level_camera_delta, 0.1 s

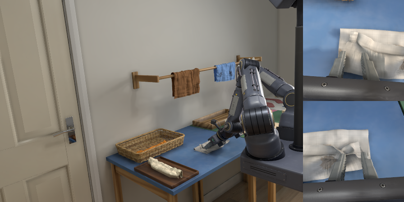R 413 596 1563, -48 67 57, 77 0 64, 28. L 283 594 1451, -48 67 57, 76 0 65, 28. Base. Camera 631, -2 20 98, 100 9 0

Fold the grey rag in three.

R499501502500500500500 L498501502500500500472 B500500500
